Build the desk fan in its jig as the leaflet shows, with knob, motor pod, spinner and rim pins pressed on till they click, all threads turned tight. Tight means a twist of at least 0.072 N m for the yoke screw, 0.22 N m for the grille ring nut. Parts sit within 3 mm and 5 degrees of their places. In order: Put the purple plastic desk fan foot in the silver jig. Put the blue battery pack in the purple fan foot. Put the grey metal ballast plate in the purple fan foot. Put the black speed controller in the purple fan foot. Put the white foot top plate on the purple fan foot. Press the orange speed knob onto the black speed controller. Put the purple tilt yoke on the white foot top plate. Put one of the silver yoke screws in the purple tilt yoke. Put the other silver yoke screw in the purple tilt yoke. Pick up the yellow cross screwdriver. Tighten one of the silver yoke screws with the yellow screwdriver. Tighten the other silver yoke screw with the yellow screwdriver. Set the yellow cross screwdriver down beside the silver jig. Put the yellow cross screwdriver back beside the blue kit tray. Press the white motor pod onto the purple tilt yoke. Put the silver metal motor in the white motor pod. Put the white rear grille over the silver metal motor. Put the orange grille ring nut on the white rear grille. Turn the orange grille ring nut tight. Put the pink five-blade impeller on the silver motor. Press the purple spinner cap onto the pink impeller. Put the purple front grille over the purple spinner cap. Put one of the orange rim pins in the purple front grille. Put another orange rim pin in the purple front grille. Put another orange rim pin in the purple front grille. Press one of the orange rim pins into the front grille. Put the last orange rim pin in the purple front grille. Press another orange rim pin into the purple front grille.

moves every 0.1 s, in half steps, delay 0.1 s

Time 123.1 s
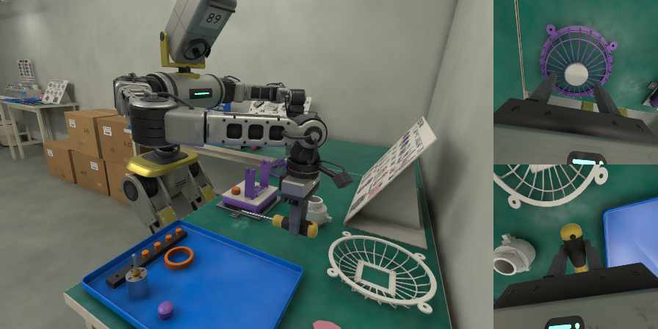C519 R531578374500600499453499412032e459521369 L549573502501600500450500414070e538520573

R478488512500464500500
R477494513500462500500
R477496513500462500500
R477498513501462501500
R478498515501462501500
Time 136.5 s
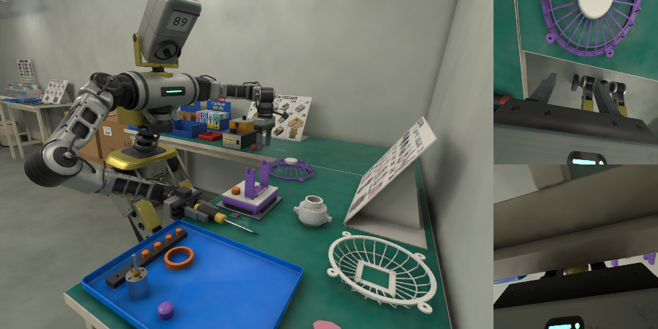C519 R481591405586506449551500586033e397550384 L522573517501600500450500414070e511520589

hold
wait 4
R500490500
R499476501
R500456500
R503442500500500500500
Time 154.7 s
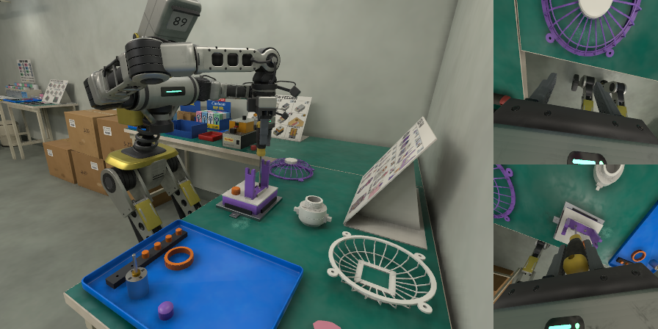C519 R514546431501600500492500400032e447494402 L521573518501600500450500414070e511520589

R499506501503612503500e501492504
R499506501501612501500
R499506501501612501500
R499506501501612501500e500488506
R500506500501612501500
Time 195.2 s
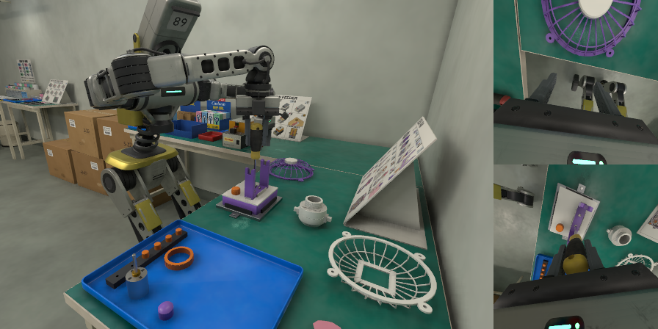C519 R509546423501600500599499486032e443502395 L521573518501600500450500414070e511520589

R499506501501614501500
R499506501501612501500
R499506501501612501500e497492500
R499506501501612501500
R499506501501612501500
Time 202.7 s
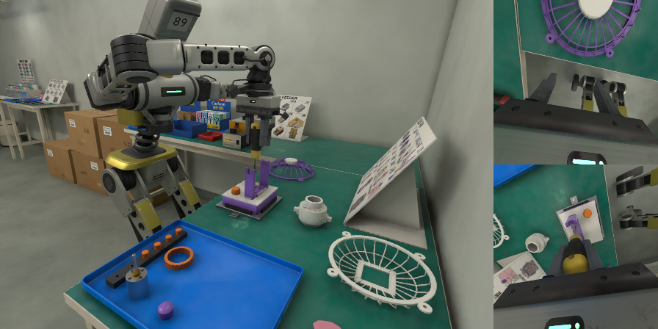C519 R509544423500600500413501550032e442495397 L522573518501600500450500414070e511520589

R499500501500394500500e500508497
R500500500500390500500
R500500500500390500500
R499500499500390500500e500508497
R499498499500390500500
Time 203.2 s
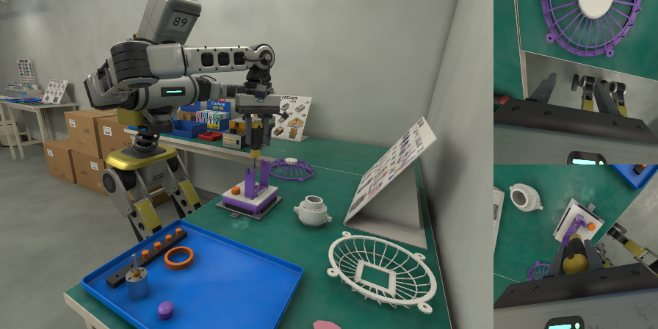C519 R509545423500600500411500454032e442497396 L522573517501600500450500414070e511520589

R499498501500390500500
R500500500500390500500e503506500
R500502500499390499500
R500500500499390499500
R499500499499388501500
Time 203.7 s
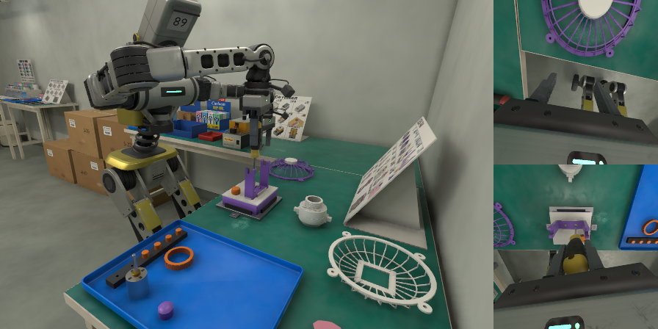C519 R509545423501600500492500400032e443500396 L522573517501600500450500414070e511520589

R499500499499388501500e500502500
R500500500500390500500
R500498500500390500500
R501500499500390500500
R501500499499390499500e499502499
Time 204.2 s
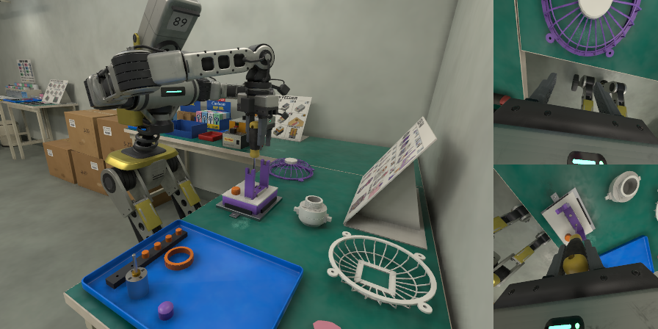C519 R509545423500600500581500441032e443502396 L522573517501600500450500414070e511520589

R500500500499390499500
R500498500500390500500
R501500499500388500500
R501500499500388500500e500502500
R500500500499390499500
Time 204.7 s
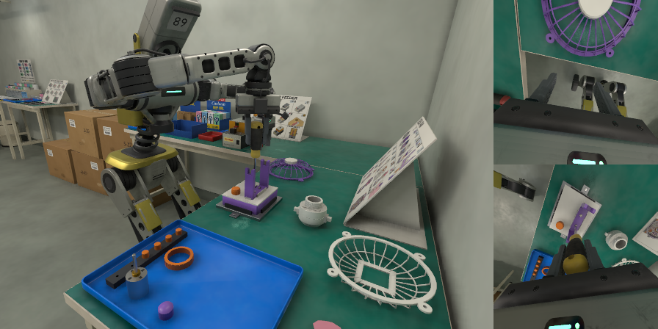C519 R509545423500600500593500538032e443503395 L522573517501600500450500414070e511520589

R501498501499390499500
R501500501500396500500
R500508500499434501500
R500514500500476500500
R500510500
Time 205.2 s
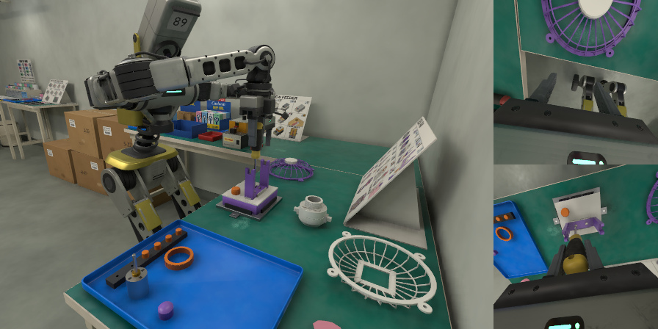C519 R509546423501600500547500589032e444505395 L522573518501600500450500414070e511520589

hold
hold
R500506500500546500500e496492498
R500506500500592500500
R499506499500610500500
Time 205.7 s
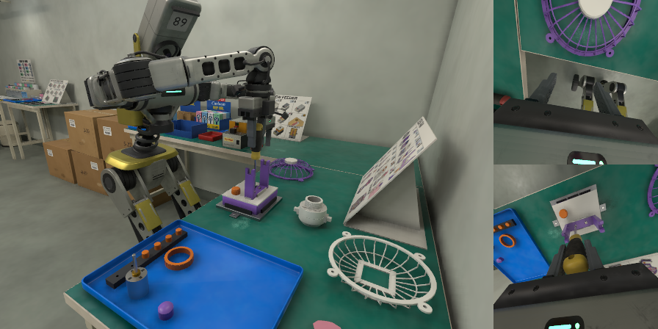C519 R509546423501600500572499569032e443504395 L521573518501600500450500414070e511520589

R499506499501610501500
R499506499501612501500e501492501
R500506500501612501500
R499506501501612501500
R499506501501612501500
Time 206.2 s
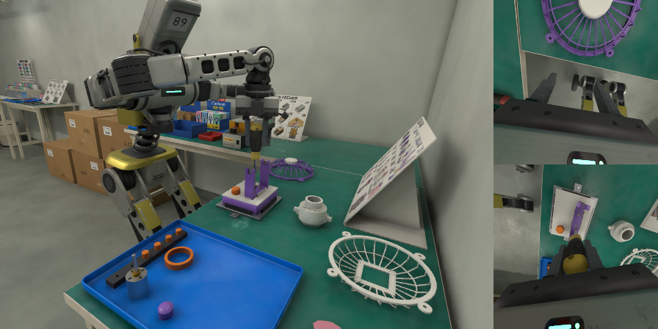C519 R509546423501600500597499475032e443503395 L521573518501600500450500414070e511520589

R499506501501612501500e497492500
R499506501501612501500
R499506501501612501500
R499506501501610501500
R500506500501610501500
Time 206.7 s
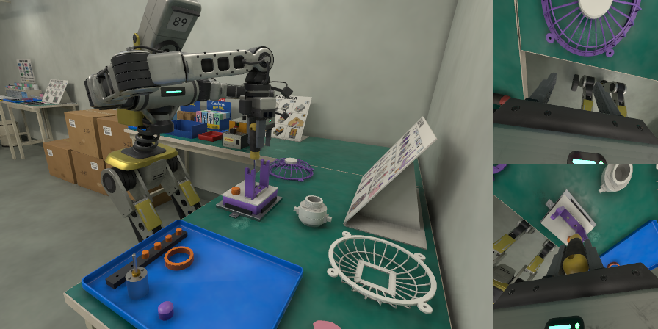C519 R509546423501600499530499405032e443501395 L521573518501600500450500414070e511520589

R500506500501612501500e499492501
R500506500503612500500
R499506501503612500500
R500506500501612501500e499492501
R501506501501612501500
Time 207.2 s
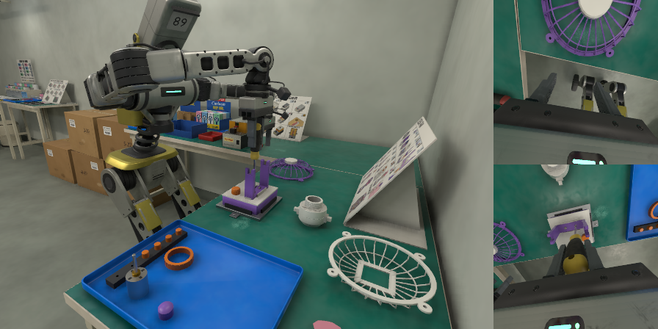C519 R509546423501600500435500424032e442499396 L521573517501600500450500414070e511520589

R501506501501612501500
R500506500500612500500
R500506500501612499500e497490500
R500506500501612499500
R500506500501612501500
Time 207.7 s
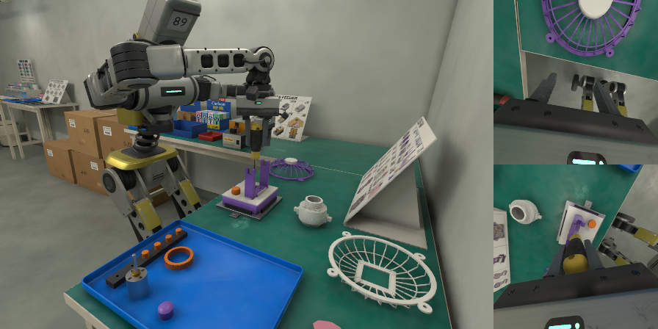C519 R509546423501600499401501516032e442497396 L521573518501600500450500414070e511520589

R501504499501604501500
R500498500500566500500e497488503
R500490500500518500500
R500490500500460500500
R500494500500414500500
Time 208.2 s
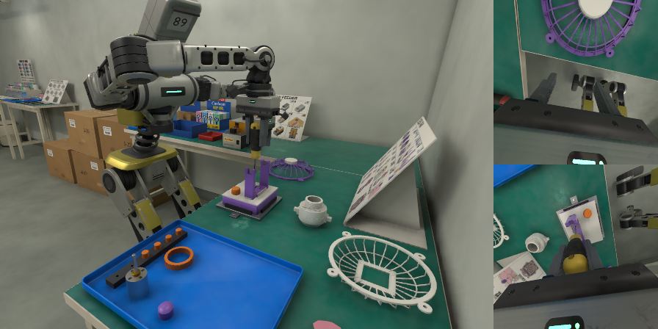C519 R509545423500600500414501550032e442495397 L521573518501600500450500414070e511520589

R499500501500394500500
R499500501500390500500e501506499
R500500500500390500500
R500498500500390500500
R499500499500390500500
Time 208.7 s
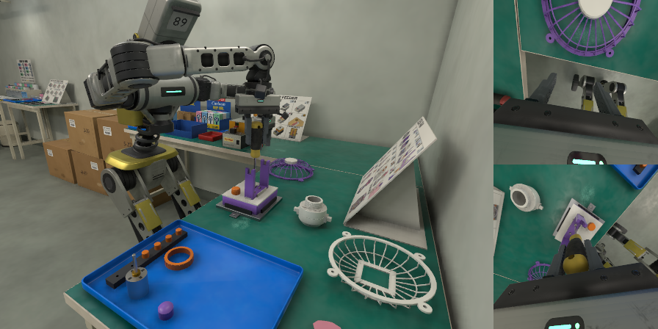C519 R509545423500600500411500455032e443498396 L522573517501600500450500414070e511520589

R499500499499388499500e497502497
R500500500499388499500
R500498500499390501500
R500500500499390501500
R499500499500390500500e501506499
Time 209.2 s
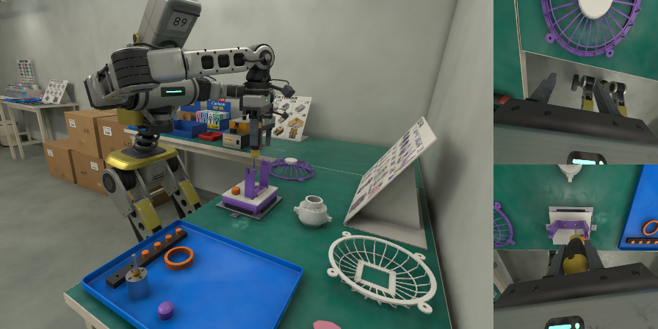C519 R509545423500600500492500400032e443500396 L522573517501600500450500414070e511520589

R499500499500390500500
R500500500500390500500
R500500500500390500500e500504500
R500500500499390499500
R501498499499388499500
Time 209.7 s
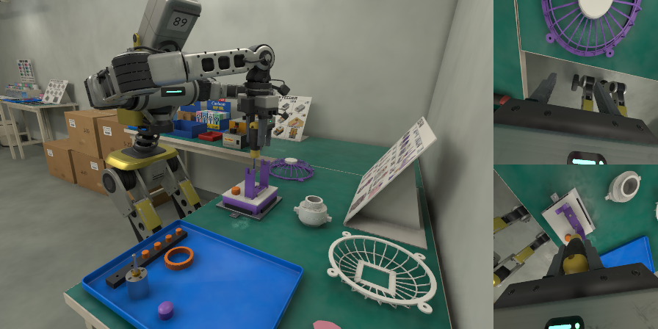C519 R509545423501600500580499440032e443502395 L521573518500600500450500414070e511520589

R500500500500388500500
R501500499500390500500e504502502
R501500499499390499500
R500498500499390499500
R500500500499390501500e501502501
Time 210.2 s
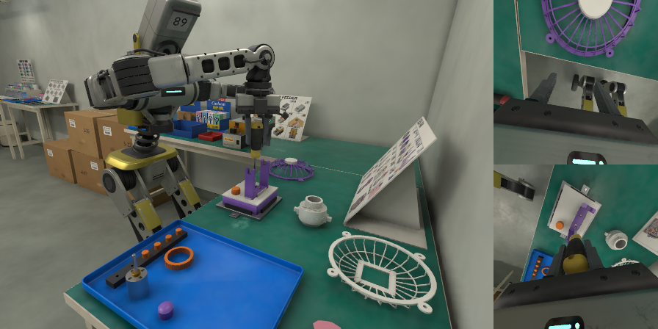C519 R509545423501600500593499537032e443504395 L522573518501600500450500414070e511520589

R501500501499390501500
R501500501500396500500
R500508500500434500500
R500514500500476500500
R500510500
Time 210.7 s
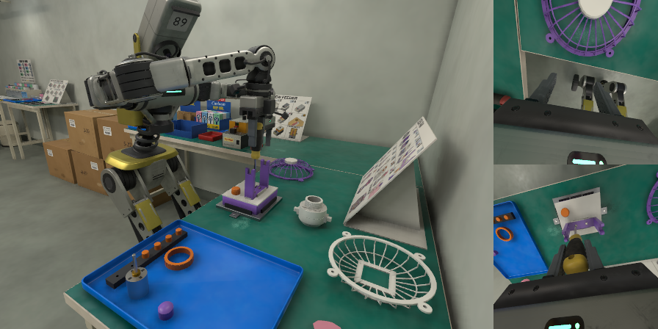C519 R509546423500600500547500588032e444505395 L522573518501600500450500414070e511520589

R500506500500500500500
hold
hold
R499506499500546500500e499496499
R499508499500592500500
R499506499500610500500
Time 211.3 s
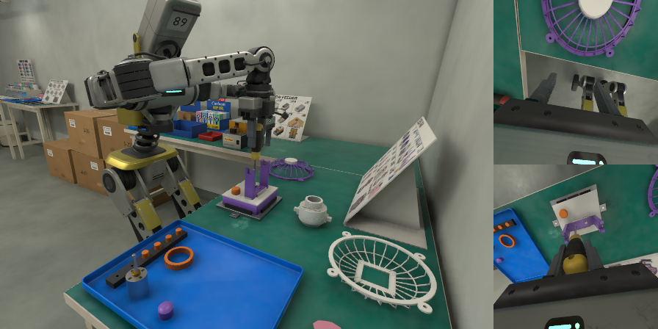C519 R509546423501600500572499570032e443505395 L521573518501600500450500414070e511520589

R500506500501612501500e501496501
R499506499501612501500
R497506500501612501500
R499506501501612501500e496494498
R500506500501612501500
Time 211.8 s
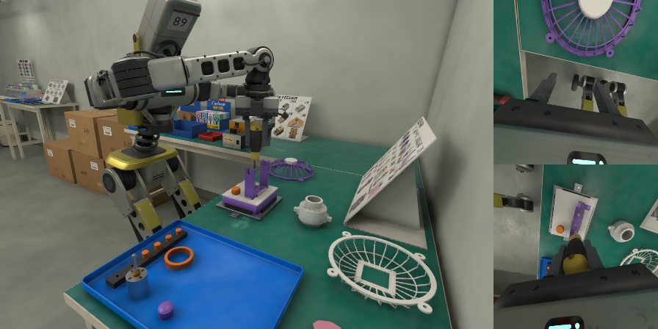C519 R509546423501600500597499476032e443503395 L521573517501600500450500414070e511520589

R500506500501612501500
R499506501501614501500
R499506501501614501500e497492500
R499506501501612501500
R500506500501612501500
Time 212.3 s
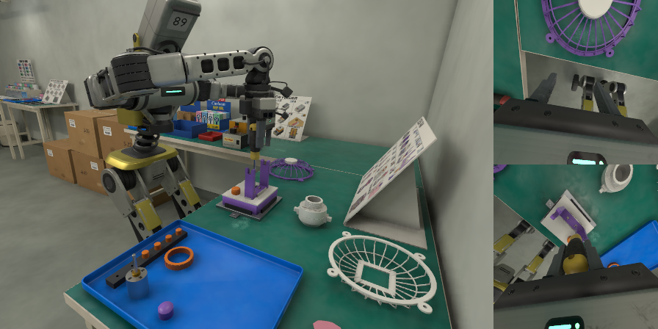C519 R509546423501600499530499405032e443502395 L521573518501600500450500414070e511520589

R500506500501612501500
R500506500501612501500e499494501
R499506501501612501500
R499506501501612501500
R500506500501612501500e499492501
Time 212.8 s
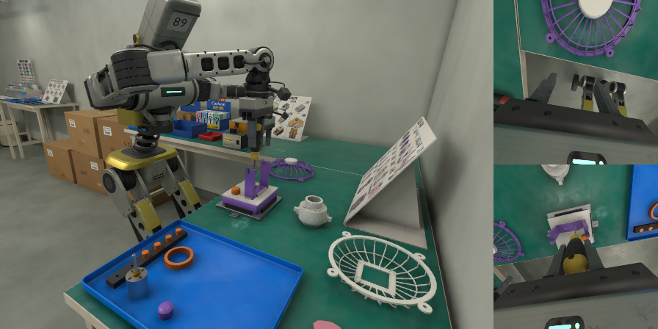C519 R509546423501600499435500424032e443500396 L521573518501600500450500414070e511520589

R500506500501614501500
R501506501501614501500
R501506501501612501500
R500506500500612500500e499490501
R500506500501612499500
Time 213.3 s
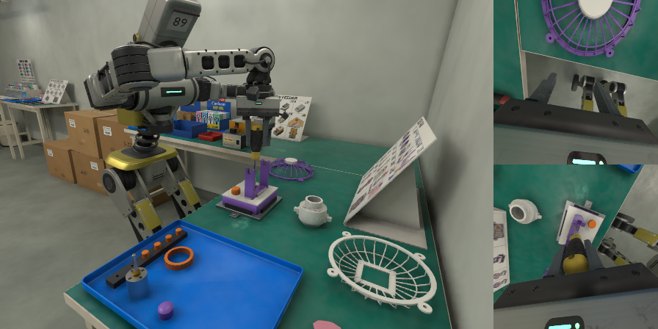C519 R509546423500600499401500516032e443498396 L521573518501600500450500414070e511520589

R500504500501604499500
R500498500501568501500
R500490500500520500500
R500490500500460500500e499494501
R500494500500414500500e501500501
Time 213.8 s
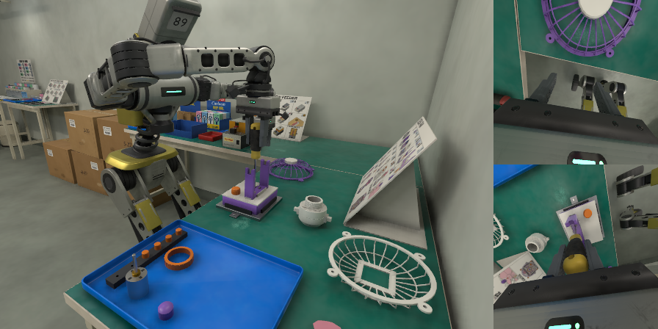C519 R509545423501600500413501550032e442496396 L521573518501600500450500414070e511520589

R500500503500394500500
R499500501500390500500
R499498499499390501500e503506500
R500500500499390501500
R500500500500390500500
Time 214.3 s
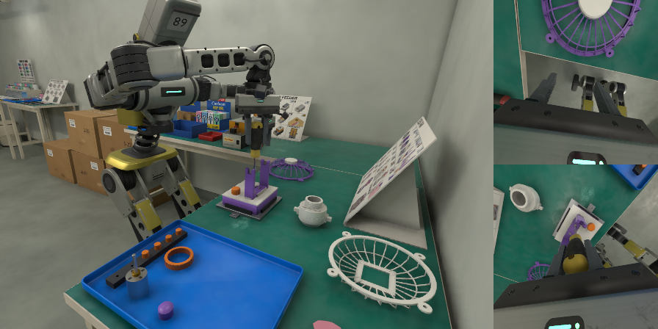C519 R509545423500600500411500455032e443499396 L522573517501600500450500414070e511520589

R499500499500390500500e501506499
R499500499500390500500
R499500501500390500500
R500500500500390500500
R499498499499388499500e499500499
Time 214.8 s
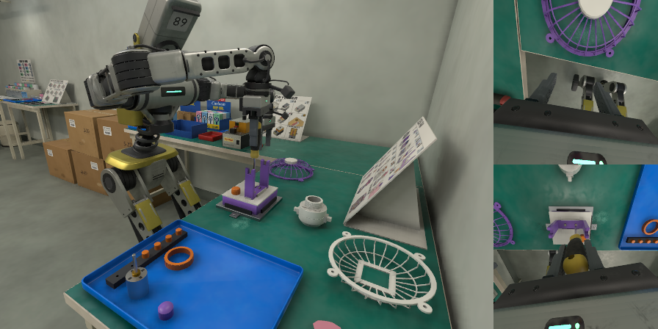C519 R509545423500600500492500400032e443501396 L522573517501600500450500414070e511520589

R499500499499388499500
R500500500500390500500
R501500499499390501500
R501500499499390501500e501502501
R500500500500390500500
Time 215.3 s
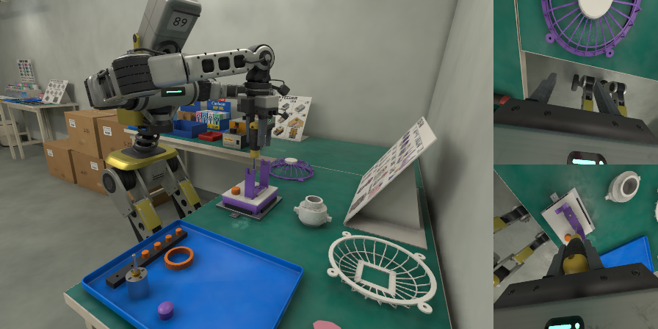C519 R509545423500600500581500441032e443503396 L522573517501600500450500414070e511520589

R500498500500390500500
R501500499499390499500
R503500500500388500500e501502501
R500500500500388500500
R500498500500390500500
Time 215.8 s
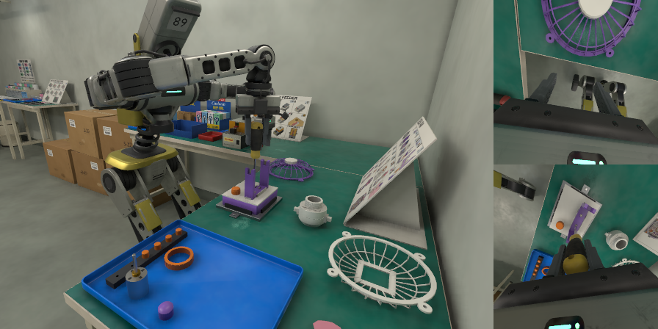C519 R509545423500600500593500538032e444504396 L522573518500600500450500414070e511520589

R500500500499390499500e499502499
R501502501500396500500
R501506501500434500500
R500512500
R500510500
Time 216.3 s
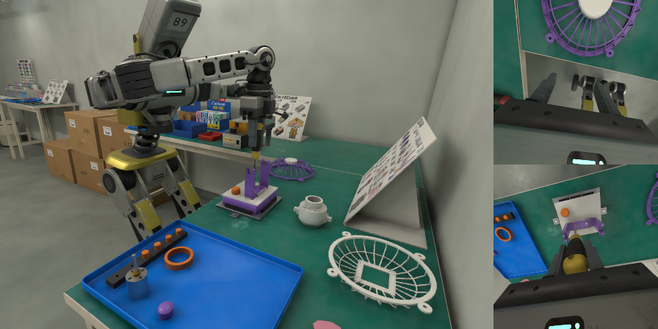C519 R509546423501600500547500588032e444505395 L522573518501600500450500414070e511520589

R500506500500500500500
hold
hold
R499506499500544500500
R499506499500588500500
R499506499500608500500e500492500
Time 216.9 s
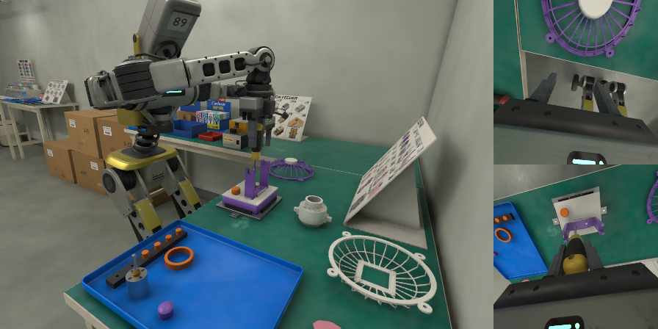C519 R509546423501600500564500577032e444506395 L521573518501600500450500414070e511520589

R499506499501608501500
R499506499501608501500
R499506499501608501500
R499506501501610501500e500496500
R499506501501610501500
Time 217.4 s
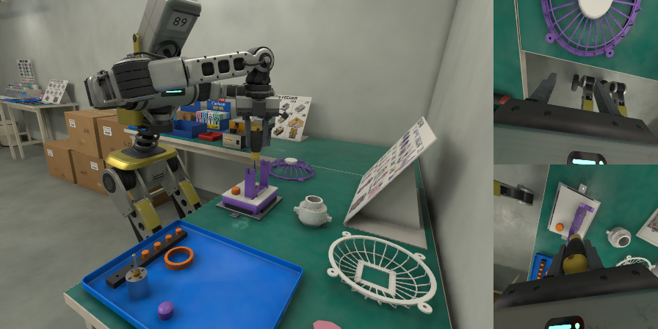C519 R509546423501600500599499490032e443504395 L521573518501600500450500414070e511520589

R499506501501608501500
R499506501501608501500e501496501
R499506501501608501500
R499506501501610501500
R500506500501610501500e497494500
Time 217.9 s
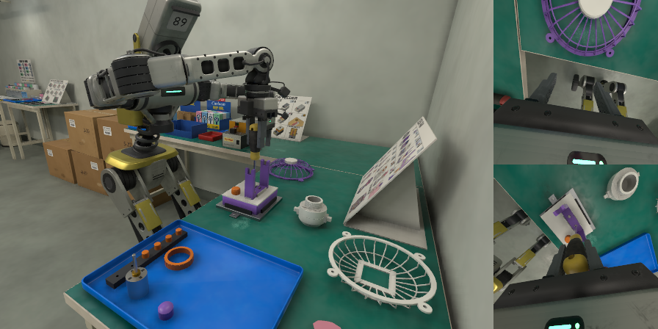C519 R509546423501600499547499412032e443503395 L521573518501600500450500414070e511520589

R500506500501608501500
R500506500501608501500
R500506500501606501500
R500504500501594501500e497494500
R499504501500582500500
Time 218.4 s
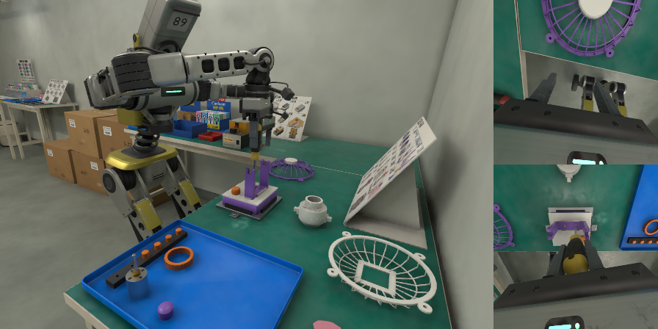C519 R509546423501600500454500411032e443501395 L521573518501600500450500414070e511520589

R499504501500574500500
R500504500501572501500
R501504499503572500500e497494500
R500504500501568501500
R500504500500546500500
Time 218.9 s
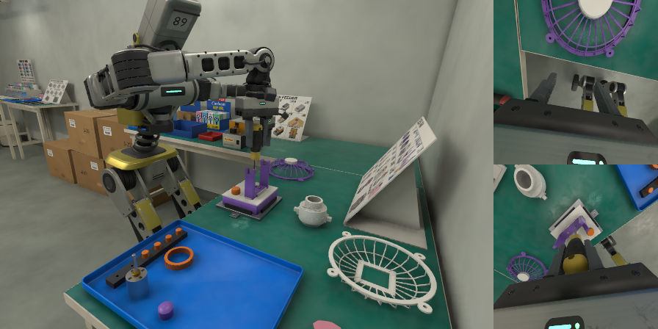C519 R509546423501600500409500458032e443500396 L521573518501600500450500414070e511520589

hold
hold
hold
R500504500501488501500
R500502500501478501500
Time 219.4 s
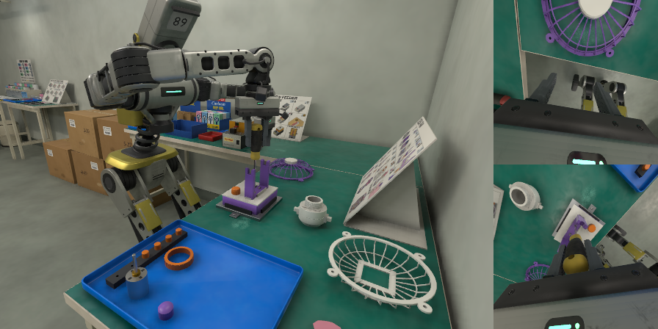C519 R509546423501600499405500470032e443500396 L521573518501600500450500414070e511520589

R500502500500482500500
R500498500500492500500
R500492500
R500486500
hold
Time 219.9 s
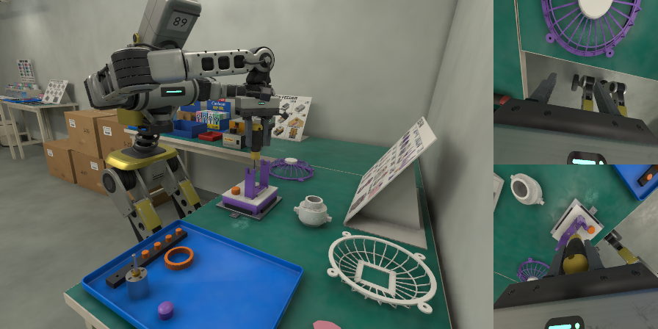C519 R509545423500600500408500460032e443499396 L522573517501600500450500414070e511520589

hold
hold
R500494500
R500488500500492500500
R500490500500454500500
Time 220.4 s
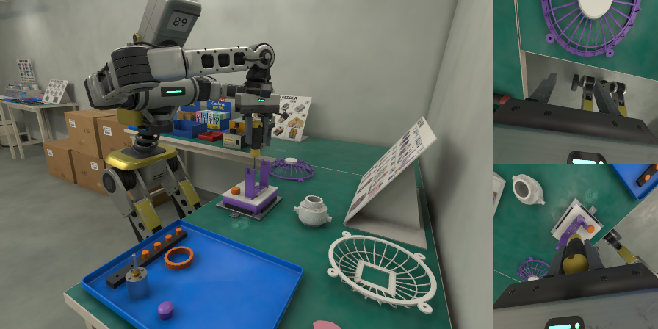C519 R509543423500600500409500458032e443499396 L522573517501600500450500414070e511520589

R500496500500414500500e500500500
R500500500500396500500
R499498499500392500500
R499500499500390500500
R499500499499390501500e500504500
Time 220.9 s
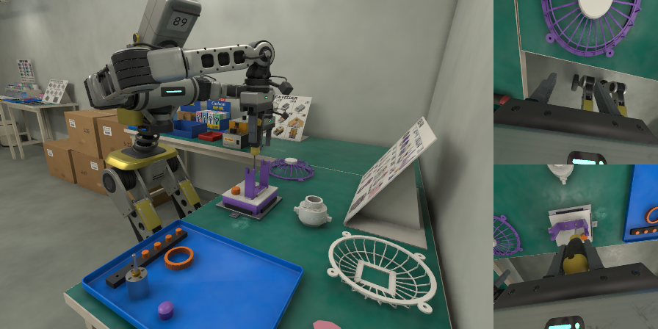C519 R509543423500600500477500403032e443501396 L522573517501600500450500414070e511520589

R500500500499392499500
R500500500499392499500
R500500500500390500500e499504499
R500500500499390501500
R500500500499390501500
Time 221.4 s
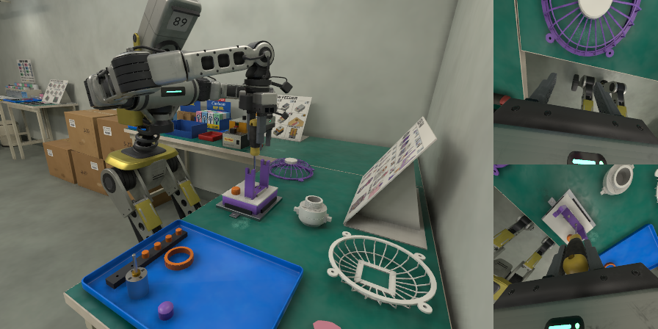C519 R509543423500600500570500428032e443502396 L522573517501600500450500414070e511520589

R501498499500398500500
R501486499500436500500
R500470500500476500500
R499448501e501468510
R500432500e500458514
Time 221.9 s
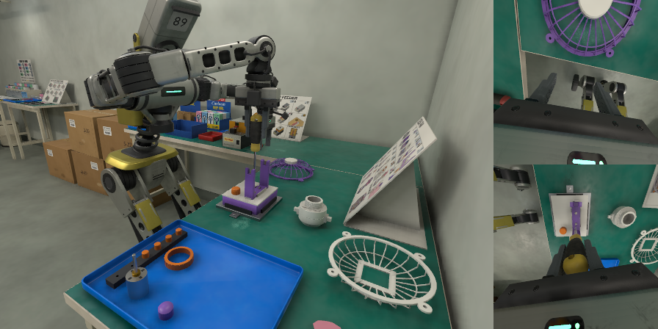C519 R509537423500600500595500470032e444500397 L522573517501600500450500414070e511520589

R501422499499500499500e501450518
R500420500499498499500e501452521
R493434496493494501500
R486454491484488504500
R483478488477480505500
